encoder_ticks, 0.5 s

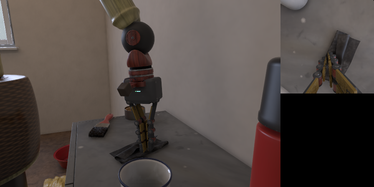R joints 80 45 9 96 -1 26 -79, 142 -622 30, 0 -8 -100, -1 100 -8, 4. Torso joints 256. Camera -284 -832 272, 86 46 -21, 47 -88 -3
2953,2556,2151,3141,2032,2340,1152,4,256

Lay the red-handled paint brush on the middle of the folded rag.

2963,2509,2181,3212,2054,2283,1012,7,256
